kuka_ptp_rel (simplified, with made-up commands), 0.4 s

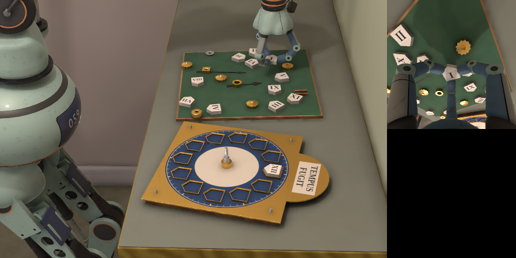R joints -19 44 80 -3 49 80, 542 198 40, -1 0 -100, 52 -85 -1, 27, tips 0 -23 132, 18 10 132, -18 11 132. Torso joints 287. Base. Camera 597 -1147 781, -16 80 -57, 99 16 -5

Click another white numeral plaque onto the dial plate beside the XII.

PTP_REL {A1 9.14, A2 -3.35, A3 5.58, A4 1.28, A5 -2.23, A6 -26.82}
GRIP(12.4)
SET_middle({middle_x -0.6, middle_y -1.3, middle_z -0.2})
